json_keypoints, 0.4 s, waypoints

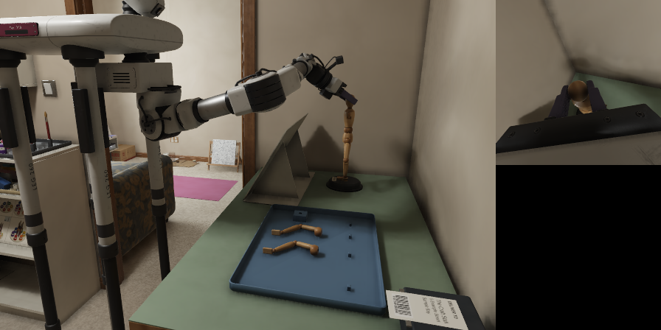R 796 377 339, 72 43 -55, 49 -87 -5, 32. Base. Camera 786 -991 477, -25 93 -28, 96 26 -1
{"arm": {"points": [709.8, 325.8, 404.6, 783.1, 400.3, 340.1, 808.6, 354.6, 337.6]}, "base": [0.0, 0.0, 0.000]}

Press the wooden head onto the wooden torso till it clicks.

{"arm": {"points": [709.2, 326.1, 399.7, 790.8, 386.2, 334.6, 800.5, 368.7, 333.7]}, "base": [-0.1, 0.0, 0.000]}
